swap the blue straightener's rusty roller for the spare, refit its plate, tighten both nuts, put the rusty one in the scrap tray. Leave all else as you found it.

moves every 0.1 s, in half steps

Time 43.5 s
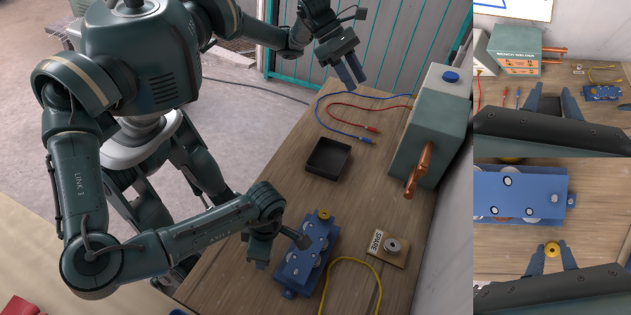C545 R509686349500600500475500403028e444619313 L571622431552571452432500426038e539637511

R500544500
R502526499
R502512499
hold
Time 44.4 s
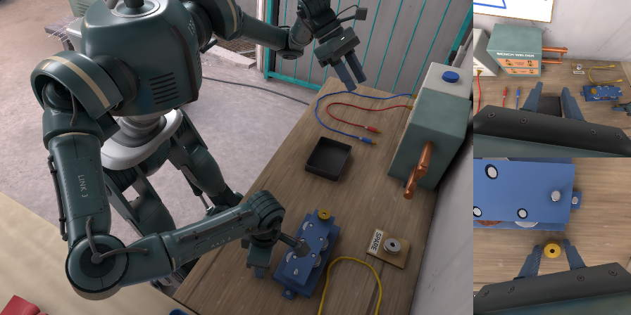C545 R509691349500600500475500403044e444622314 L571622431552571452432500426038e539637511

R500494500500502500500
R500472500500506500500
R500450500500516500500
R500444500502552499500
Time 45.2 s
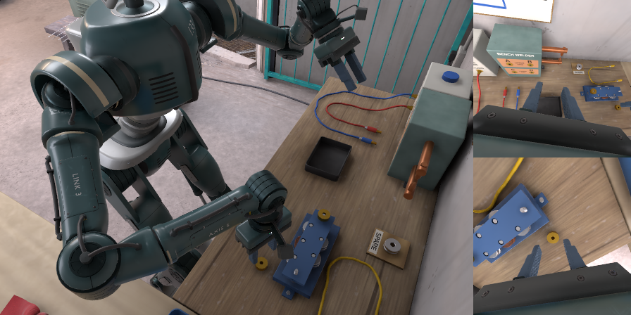C545 R510676349500600500415500448044e444619313 L571622431552571452432500426038e539637511

R515470511501614502500e519498506
R519480514500614500500
R523486516500614500500
R527492518500614500500
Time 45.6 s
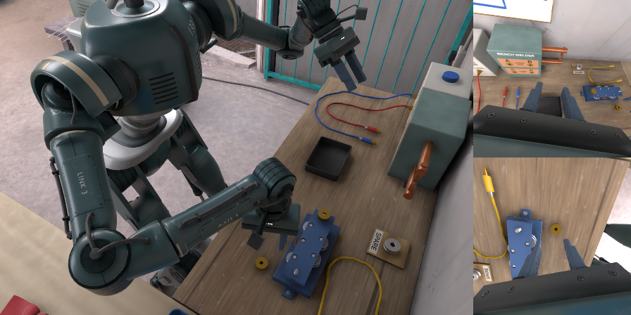C545 R513671351500600500401500517044e448620315 L571622431552571452432500426038e539637511

R532494522502614499500
R535498522502614499500
R536500524500614500500
R537500525501614502500e538512527
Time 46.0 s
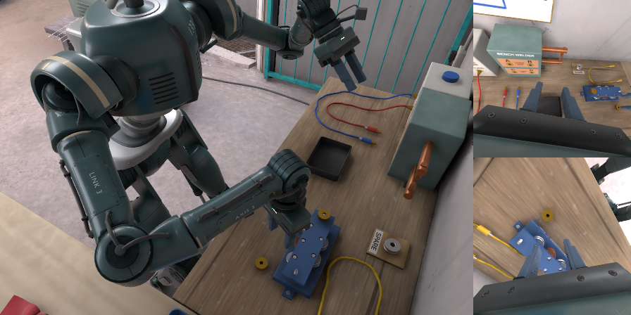C545 R520670356500600500445500584044e456624320 L571622431552571452432500426038e539637511

R537500525502616499500
R538500523500616500500
R537500525500614500500
R537500525500614500500
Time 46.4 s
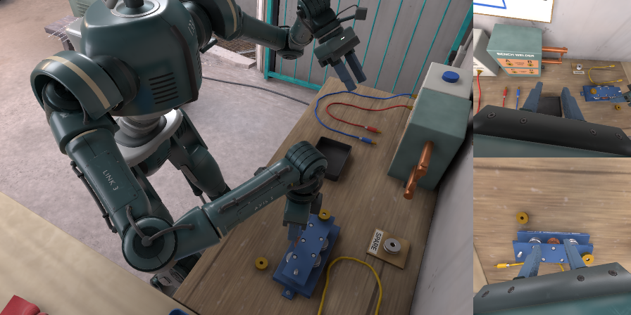C545 R529670361500600500534500594044e463627326 L571622431552571452432500426038e539637511

R537500525500614500500
R539500524500614500500e532510536
R539500524500614500500e532508536
R539500524501614497500
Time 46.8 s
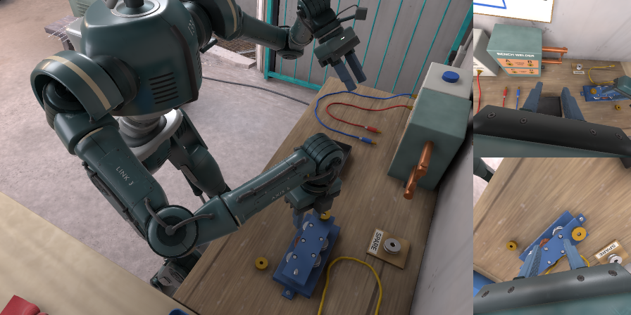C545 R537670367499600500592501539044e471629334 L571622431552571452432500426038e539637511

R537502525499614498500
R536500524500614500500
R536500524500612500500
R532500522500598500500e522504538
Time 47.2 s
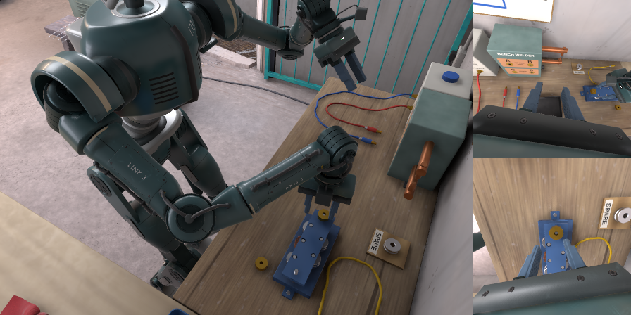C545 R544670371500600500595500468044e477632344 L571622432552571452432500426038e539637511

R524500517500578500500e518500529
R514500510499546498500
R505500504
hold
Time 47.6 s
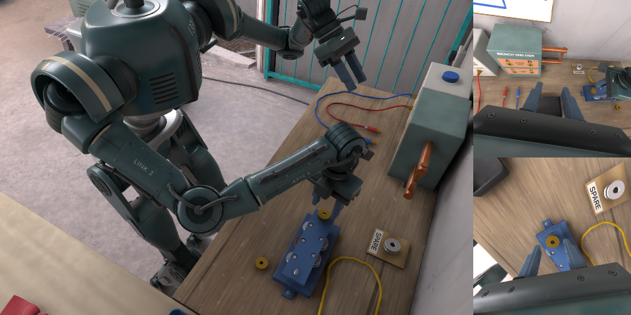C545 R548670374500600500570500429044e480632348 L571622431552571452432500426038e539637511

hold
R500500500500500500500
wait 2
R499518498
R501536497500498500500
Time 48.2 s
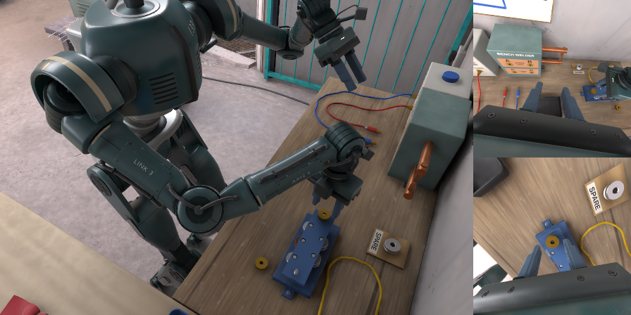C545 R548671374500600500570500429044e480633348 L571622432552571452432500426038e539637511

R501542497
R500534500
R500520500
hold
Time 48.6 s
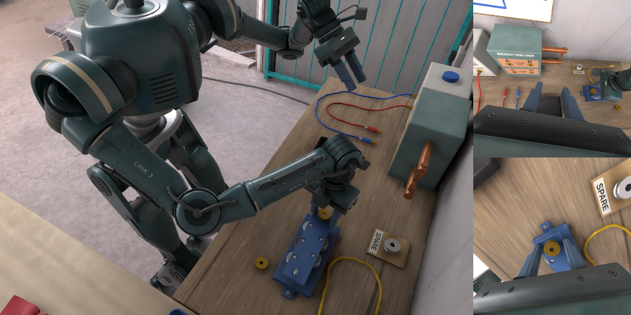C545 R548678374500600500571500429044e478636349 L571622431552571452432500426038e539637511

hold
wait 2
R500500500500500500460
R500500500500500500460
R500500500500500500460
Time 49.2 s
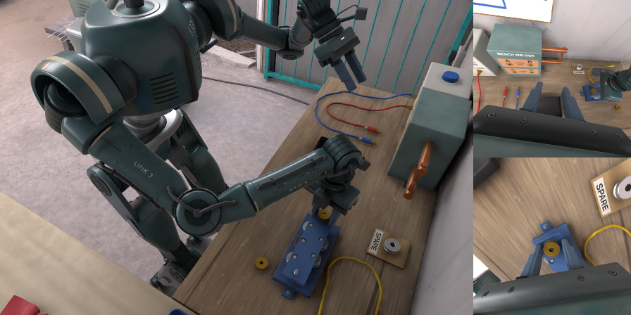C545 R548678374500600500571500429034e478636349 L571622431552571452432500426038e539637511

R500500500500500500466
hold
hold
R500500500500492500500
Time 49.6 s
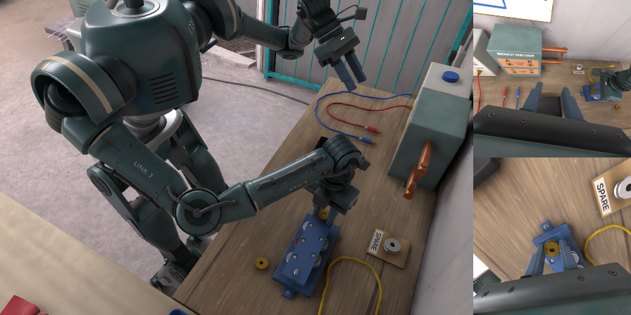C545 R548678374500600500571500429028e478636349 L571622432552571452432500426038e539637511

R500500500500452500500
R500500500500406500500
R500500500500384500500e502476482
R500500500500380500500
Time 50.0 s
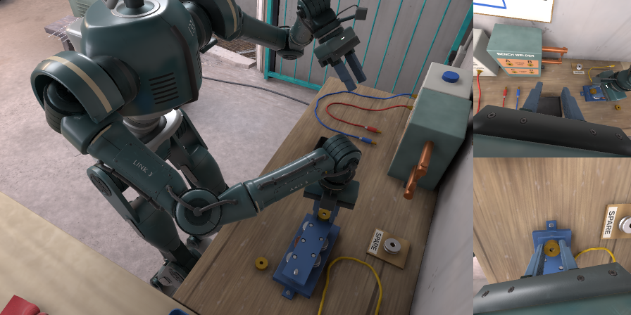C545 R548678374500600500597500477028e479633347 L571622431552571452432500426038e539637511

R500500500500378500500
R500498500500378500500
R500498500500378500500
R500498500500378500500e501478487
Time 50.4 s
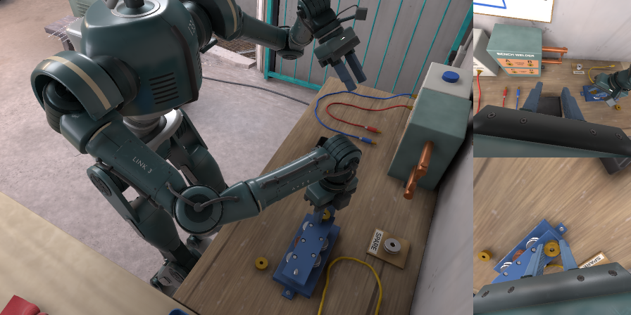C545 R548678374500600500580500560028e479629344 L571622431552571452432500426038e539637511

R500498500500378500500
R500498500500380500500
R500498500500380500500
R500498500500378500500
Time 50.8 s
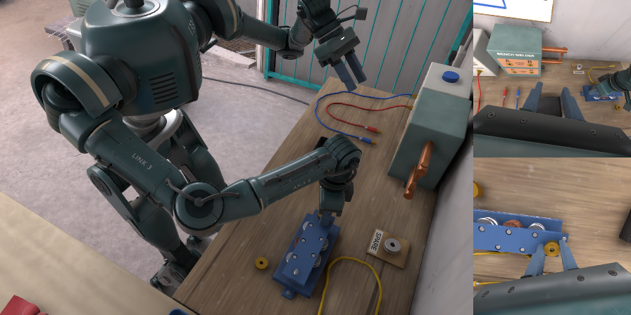C545 R548678374500600500506500600028e480625343 L571622431552571452432500426038e539637511

R500498500500378500500e502480492
R499498498500378500500
R499498498500378500500
R499498498499378498500
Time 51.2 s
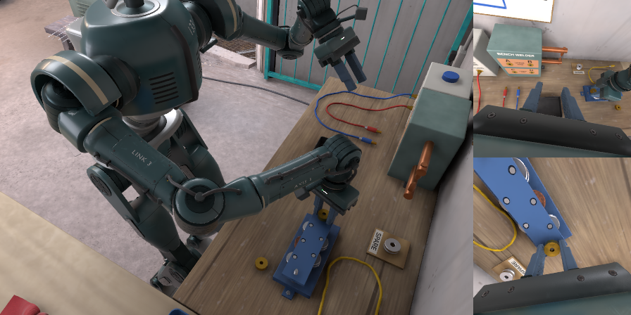C545 R548678374500600500427500569028e480622341 L571622432552571452432500426038e539637511

R501498497499380498500
R501498497499380498500e503482493
R501498497499378498500
R501498497499378498500
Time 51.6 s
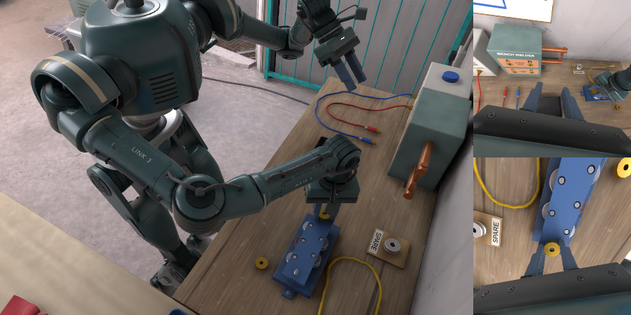C545 R548678374500600500401500489028e481619340 L571622432552571452432500426038e539637511

R502498499499378498500
R502498499499378498500
R502498499499378498500e502484496
R502498499499386498500
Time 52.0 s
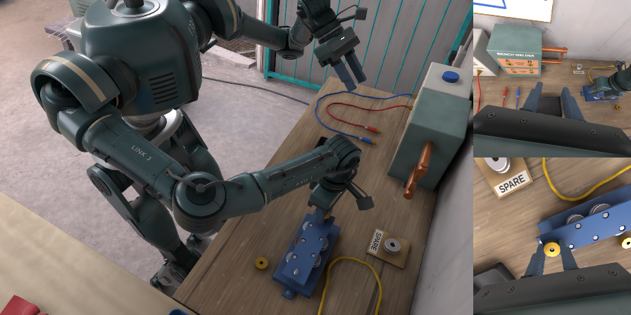C545 R548678374499600500436500423028e481617340 L571622431552571452432500426038e539637511

R502498499499428498500
R502498499499472498500
hold
hold
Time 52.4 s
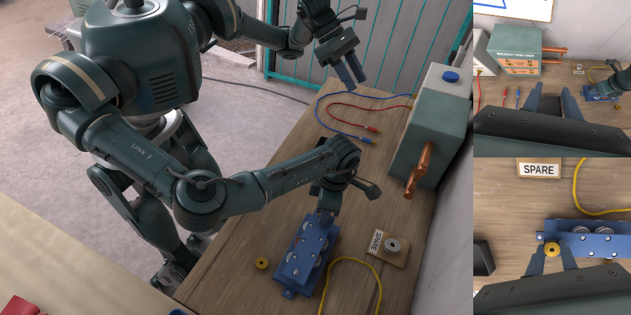C545 R548678374499600500474500403028e481616340 L571622431552571452432500426038e539637511

R502498499499500498510
R502498499499500498508
hold
hold
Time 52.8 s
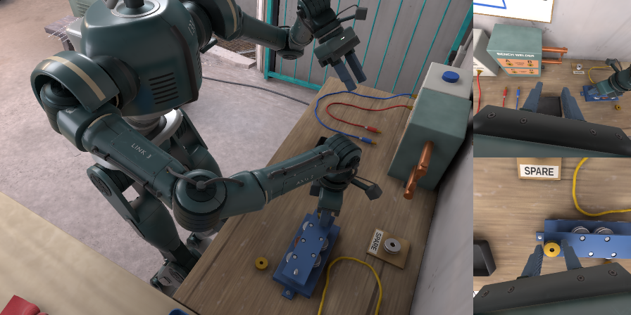C545 R548678374500600500475500403036e481616340 L571622431552571452432500426038e539637511

R500502500500508500500
R500502500500548500500
R500500500502592499500
R500500500502616499500
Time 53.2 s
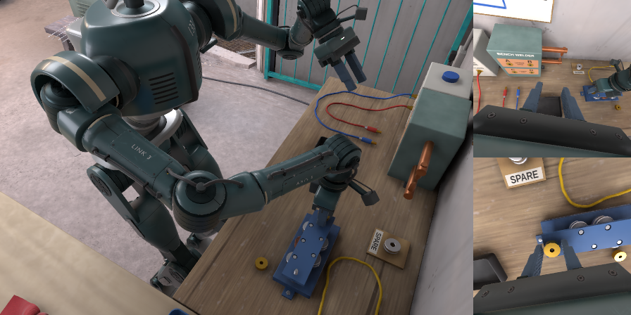C545 R548678374500600500445500417036e481617340 L571622431552571452432500426038e539637511

R500500500501622502500e499506503
R498500501501622502500
R500500500500622500500
R500502500500622500500
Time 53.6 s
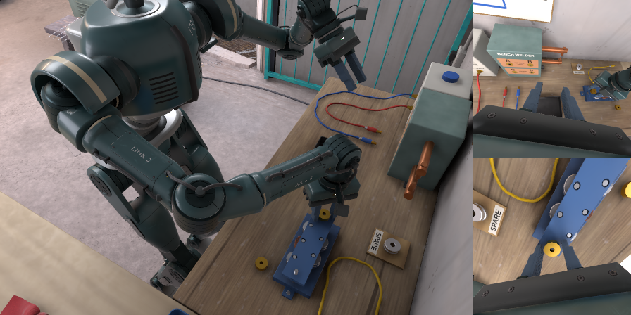C545 R548678374500600500401500489036e481619340 L571622432552571452432500426038e539637511

R500500500500622500500
R500500500500620500500e499508503
R500500500500620500500
R500500500502622499500
